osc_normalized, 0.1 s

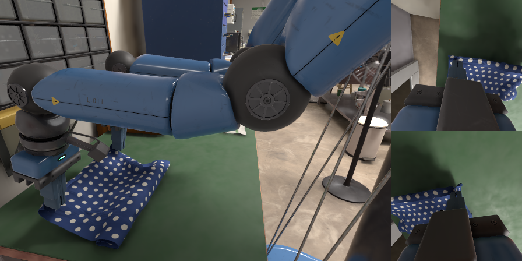R 623 -116 835, 20 -4 -98, -16 -99 1, 2. L 661 115 835, 20 -4 -98, -17 -99 1, 2. Base. Camera 367 434 1129, 6 -91 -41, -100 -6 -1

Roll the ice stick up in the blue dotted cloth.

[0.002, -0.005, -0.077, 0.000, 0.021, -0.003, 0.91, 0.007, -0.003, -0.079, -0.001, 0.026, -0.001, 1.00, 0.000, 0.000, 0.000]
